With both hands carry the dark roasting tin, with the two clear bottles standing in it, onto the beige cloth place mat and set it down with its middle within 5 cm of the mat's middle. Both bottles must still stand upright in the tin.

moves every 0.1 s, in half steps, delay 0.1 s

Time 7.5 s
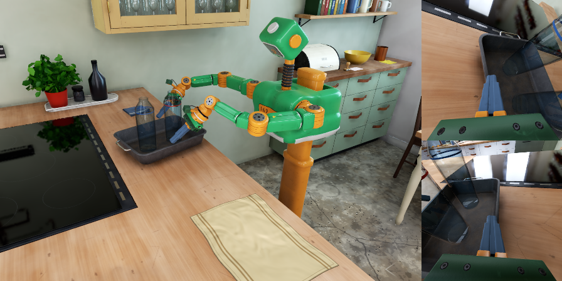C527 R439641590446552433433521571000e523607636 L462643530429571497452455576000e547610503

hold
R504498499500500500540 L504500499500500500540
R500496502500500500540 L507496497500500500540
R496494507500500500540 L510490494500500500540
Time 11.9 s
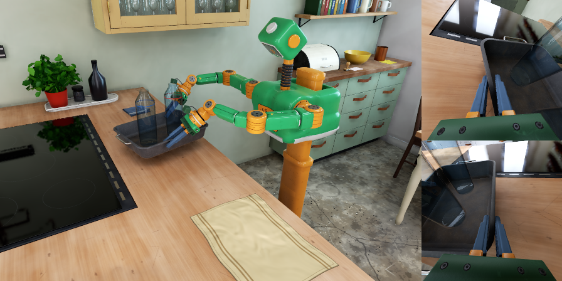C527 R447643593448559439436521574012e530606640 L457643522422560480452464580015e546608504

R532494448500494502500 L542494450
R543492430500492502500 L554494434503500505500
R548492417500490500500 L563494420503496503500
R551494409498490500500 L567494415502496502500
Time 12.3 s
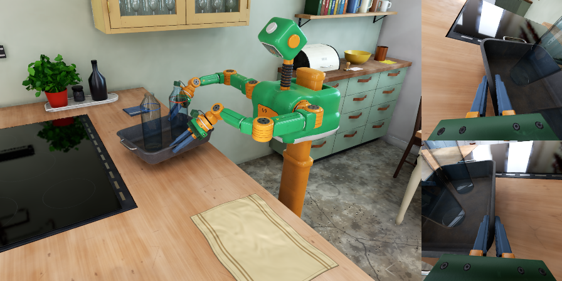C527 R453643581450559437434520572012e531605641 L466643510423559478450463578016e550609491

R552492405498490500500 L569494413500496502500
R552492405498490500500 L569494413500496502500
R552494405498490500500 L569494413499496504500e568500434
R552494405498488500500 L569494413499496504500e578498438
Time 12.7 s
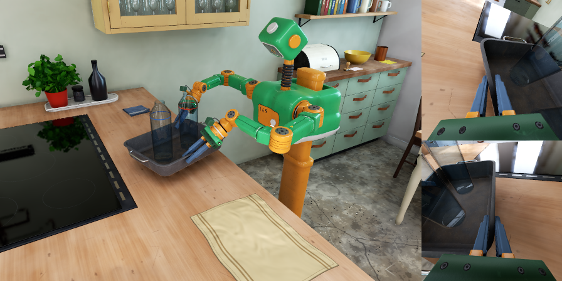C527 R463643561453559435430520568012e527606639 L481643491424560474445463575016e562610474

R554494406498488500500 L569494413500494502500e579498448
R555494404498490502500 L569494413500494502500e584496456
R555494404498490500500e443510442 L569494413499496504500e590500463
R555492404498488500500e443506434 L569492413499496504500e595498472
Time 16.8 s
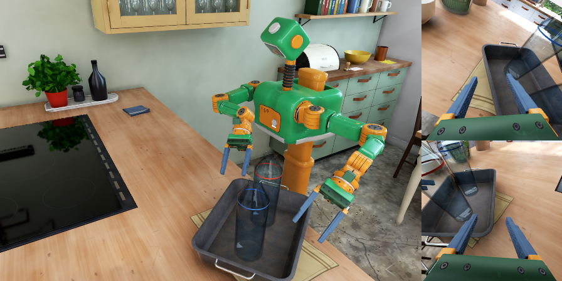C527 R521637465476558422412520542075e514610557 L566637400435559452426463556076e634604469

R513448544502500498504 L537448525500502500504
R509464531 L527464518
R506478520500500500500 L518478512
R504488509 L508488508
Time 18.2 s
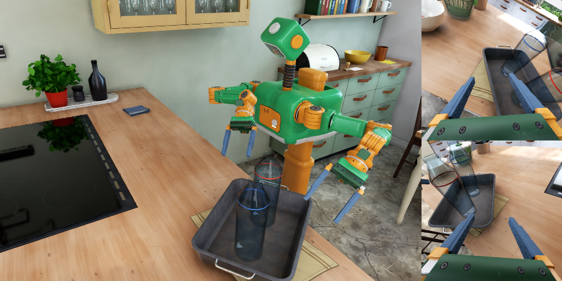C527 R523627474477559423412520542080e510603562 L573627405435559453426463556080e640603475

hold
hold
hold
L499498504
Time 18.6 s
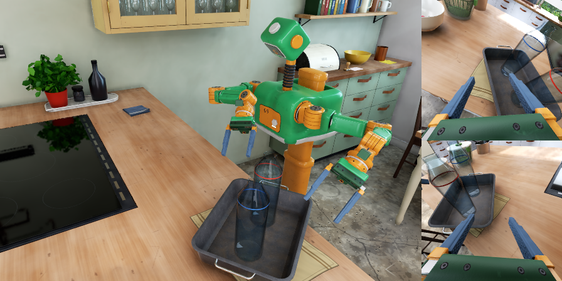C527 R523627474477559423412520542080e509603562 L573627405435559453426463556080e640603475

hold
hold
hold
hold
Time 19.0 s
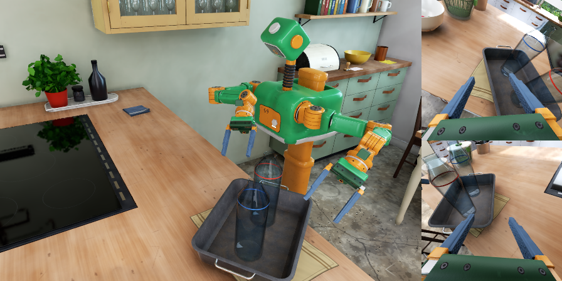C527 R523627474477559423412520542080e509603562 L573627405435559453426463556080e640603475

done
